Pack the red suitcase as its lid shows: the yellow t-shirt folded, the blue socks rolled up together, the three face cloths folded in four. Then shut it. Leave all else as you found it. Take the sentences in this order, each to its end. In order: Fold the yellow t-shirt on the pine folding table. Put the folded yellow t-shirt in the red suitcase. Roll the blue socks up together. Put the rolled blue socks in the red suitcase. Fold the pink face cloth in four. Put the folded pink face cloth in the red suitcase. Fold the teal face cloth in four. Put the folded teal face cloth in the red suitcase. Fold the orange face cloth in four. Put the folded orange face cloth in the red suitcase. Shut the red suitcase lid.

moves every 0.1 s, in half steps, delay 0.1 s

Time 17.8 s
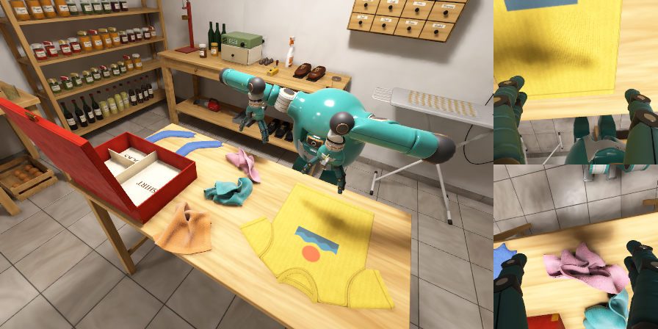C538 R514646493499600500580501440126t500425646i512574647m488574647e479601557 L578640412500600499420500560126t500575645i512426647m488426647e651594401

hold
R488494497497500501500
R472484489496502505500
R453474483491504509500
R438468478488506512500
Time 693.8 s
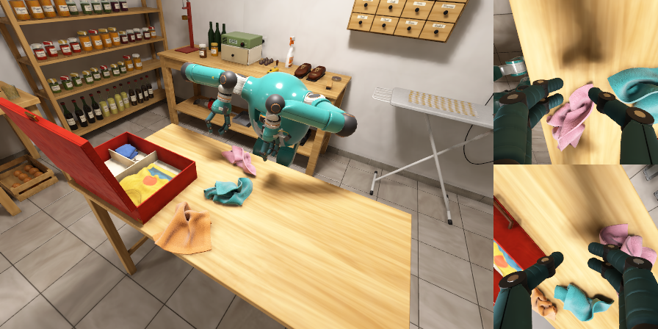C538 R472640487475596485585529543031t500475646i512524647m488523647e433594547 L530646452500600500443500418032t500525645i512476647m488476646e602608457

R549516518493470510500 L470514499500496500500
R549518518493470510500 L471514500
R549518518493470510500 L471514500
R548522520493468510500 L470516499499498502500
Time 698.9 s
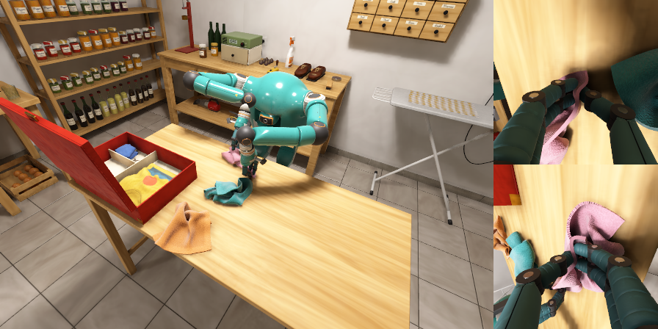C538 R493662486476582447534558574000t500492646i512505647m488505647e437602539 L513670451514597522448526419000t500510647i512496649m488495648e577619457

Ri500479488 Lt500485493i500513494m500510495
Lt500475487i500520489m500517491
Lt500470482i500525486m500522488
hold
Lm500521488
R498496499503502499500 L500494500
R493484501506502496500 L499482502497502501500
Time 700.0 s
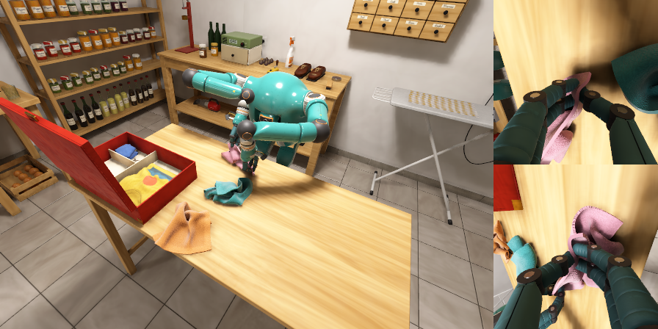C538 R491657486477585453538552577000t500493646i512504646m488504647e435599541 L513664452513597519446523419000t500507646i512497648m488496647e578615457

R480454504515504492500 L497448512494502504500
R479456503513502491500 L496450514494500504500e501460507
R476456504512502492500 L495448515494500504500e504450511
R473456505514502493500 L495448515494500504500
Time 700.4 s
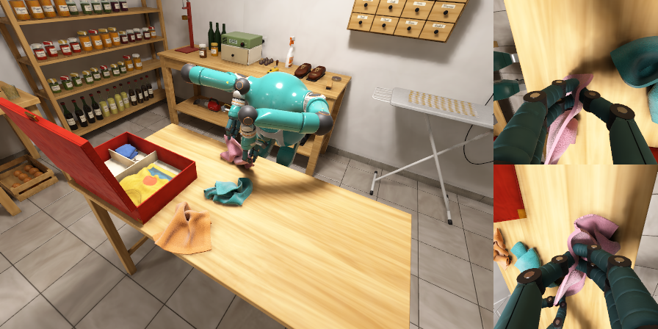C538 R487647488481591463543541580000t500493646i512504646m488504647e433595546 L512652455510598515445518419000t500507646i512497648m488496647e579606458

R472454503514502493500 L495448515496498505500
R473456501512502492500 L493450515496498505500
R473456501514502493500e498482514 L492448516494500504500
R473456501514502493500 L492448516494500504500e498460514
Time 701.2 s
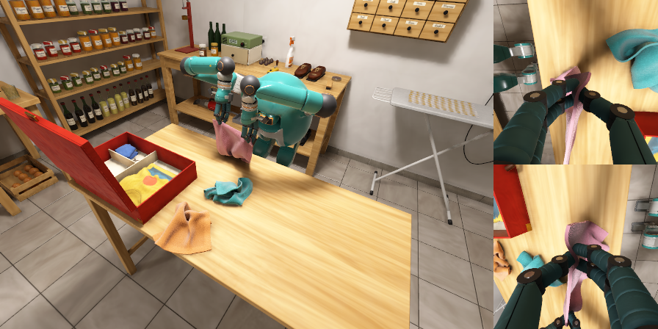C538 R476628489491598483549520585000t500493646i512504646m488504647e432589551 L510630461504600506446508416000t500507646i512497648m488496647e579591463

R478454499511500494500e512482499 L495448511495496502500e495454524
R478452499512500492500e516470503 L495448511495496502500
R478452499511500494500e518468504 L493448510495496502500
R478454499511500494500e520476496 L493450510496496503500
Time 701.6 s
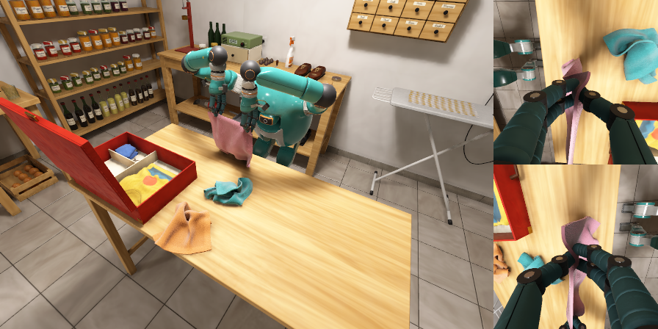C538 R471618489496600491549510587000t500493646i512504646m488504647e434585551 L508619464502600503448504415000t500507646i512497648m488496647e578583467

R480458500511500494500e519482493 L496452509496496503500
R485466500509502495500e516484494 L497462505496496503500
R489478499505502498500e512486497 L498476504
R494492499
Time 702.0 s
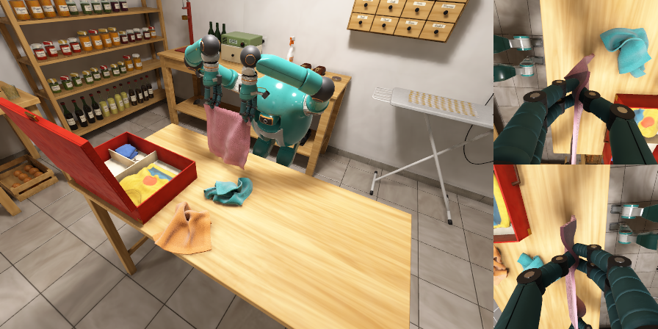C538 R468609488500600499549501587000t500493646i512504646m488504647e438580550 L506609466500600501450501413000t500507646i512497648m488496647e576578471

hold
hold
hold
hold
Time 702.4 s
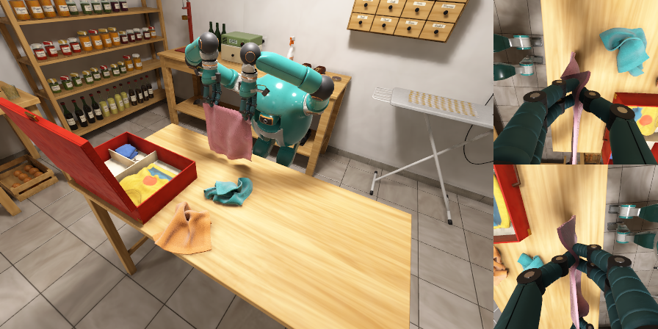C538 R467607488501600500549499587000t500493646i512504646m488504647e439580550 L506608466500600500450500413000t500507646i512497648m488496647e575577471

hold
hold
hold
hold
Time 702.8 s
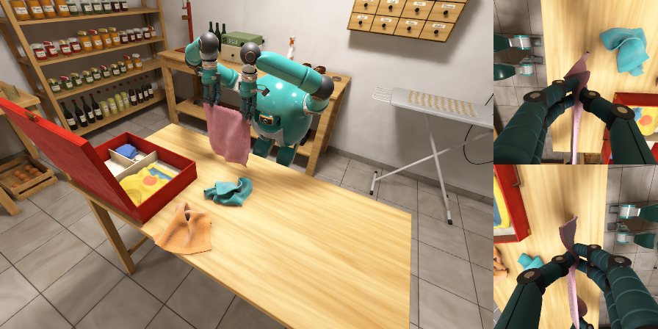C538 R467607488501600500549499587000t500493646i512504646m488504647e439580550 L506608466500600500450500413000t500507646i512497648m488496647e575577471

hold
hold
hold
hold
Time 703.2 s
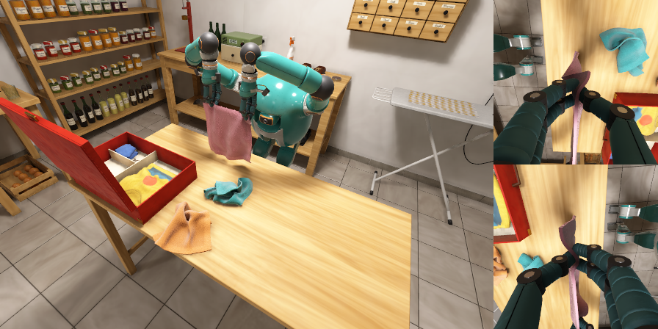C538 R467607488501600500549499587000t500493646i512504646m488504647e439580550 L506608466500600500450500413000t500507646i512497648m488496647e575577471

hold
hold
hold
hold
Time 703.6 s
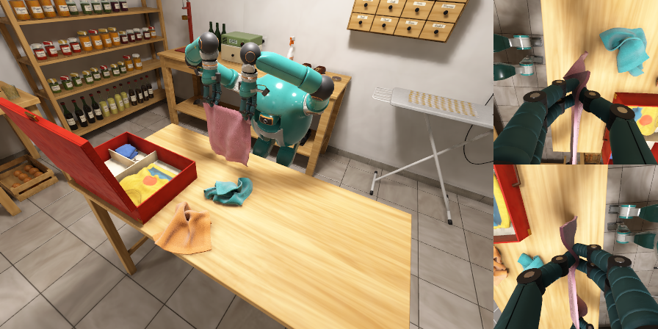C538 R467607488501600500549499587000t500493646i512504646m488504647e439580550 L506608466500600500450500413000t500507646i512497648m488496647e575577471

hold
hold
hold
hold
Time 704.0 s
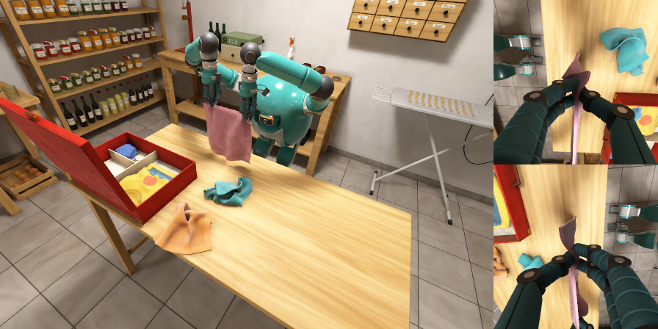C538 R467607488501600500549499587000t500493646i512504646m488504647e439580550 L506608466500600500450500413000t500507646i512497648m488496647e575577471

hold
hold
hold
hold
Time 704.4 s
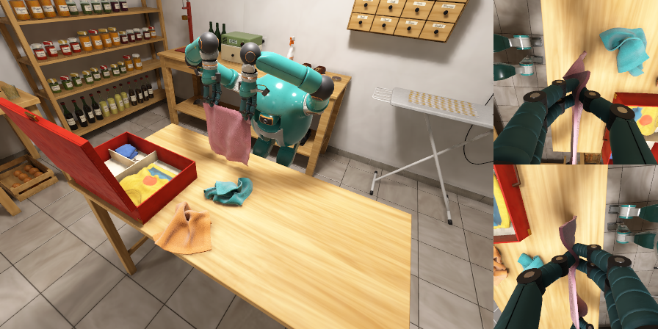C538 R467607488501600500549499587000t500493646i512504646m488504647e439580550 L506608466500600500450500413000t500507646i512497648m488496647e575577471

hold
hold
hold
hold
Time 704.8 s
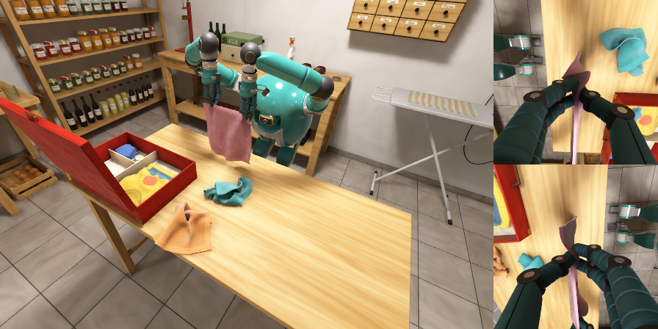C538 R467607488501600500549499587000t500493646i512504646m488504647e439580550 L506608466500600500450500413000t500507646i512497648m488496647e575577471

hold
hold
hold
hold
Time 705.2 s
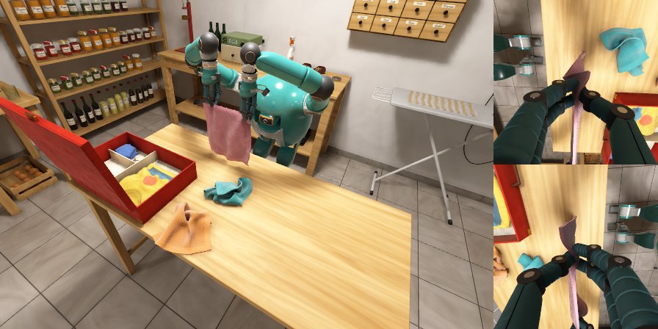C538 R467607488501600500549499587000t500493646i512504646m488504647e439580550 L506608466500600500450500413000t500507646i512497648m488496647e575577471

hold
hold
hold
hold
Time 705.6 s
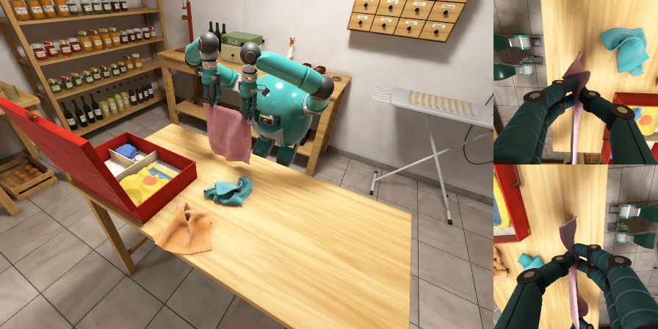C538 R467607488501600500549499587000t500493646i512504646m488504647e439580550 L506608466500600500450500413000t500507646i512497648m488496647e575577471

hold
hold
hold
hold
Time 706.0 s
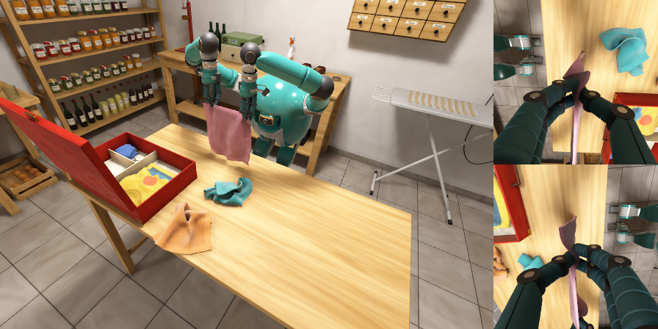C538 R467607488501600500549499587000t500493646i512504646m488504647e439580550 L506608466500600500450500413000t500507646i512497648m488496647e575577471

hold
hold
hold
hold
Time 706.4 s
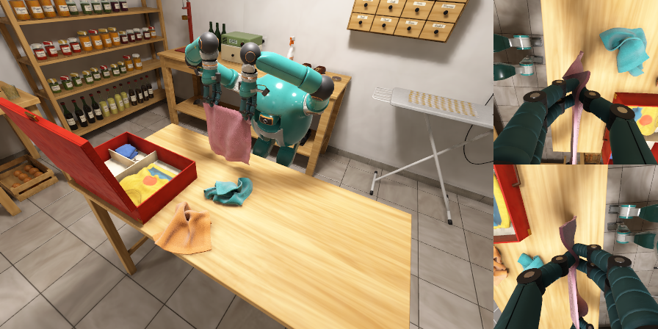C538 R467607488501600500549499587000t500493646i512504646m488504647e439580550 L506608466500600500450500413000t500507646i512497648m488496647e575577471

hold
hold
hold
hold
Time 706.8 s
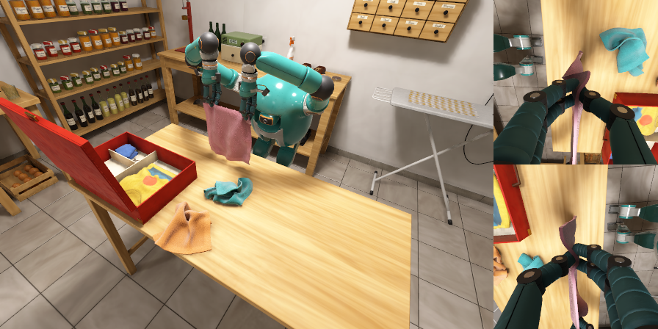C538 R467607488501600500549499587000t500493646i512504646m488504647e439580550 L506608466500600500450500413000t500507646i512497648m488496647e575577471

hold
hold
hold
hold
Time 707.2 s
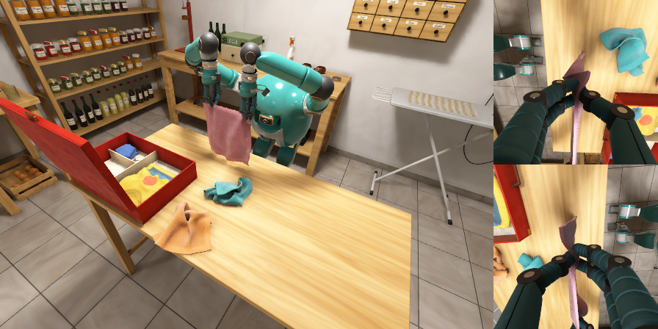C538 R467607488501600500549499587000t500493646i512504646m488504647e439580550 L506608466500600500450500413000t500507646i512497648m488496647e575577471

hold
hold
hold
hold
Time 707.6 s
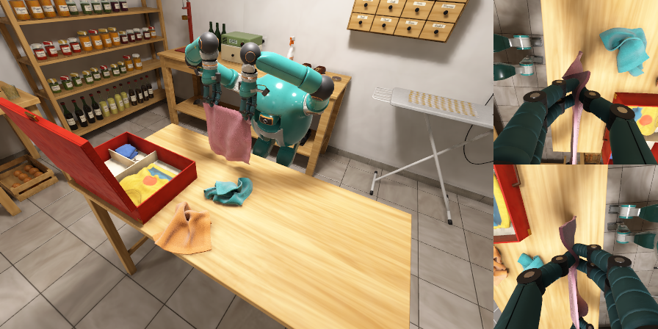C538 R467607488501600500549499587000t500493646i512504646m488504647e439580550 L506608466500600500450500413000t500507646i512497648m488496647e575577471

hold
hold
hold
hold
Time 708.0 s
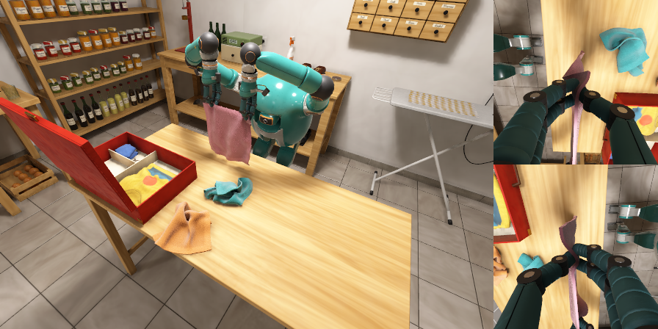C538 R467607488501600500549499587000t500493646i512504646m488504647e439580550 L506608466500600500450500413000t500507646i512497648m488496647e575577471

hold
R491504487 L493502486
R484506473 L484506473
R479512464 L477512465
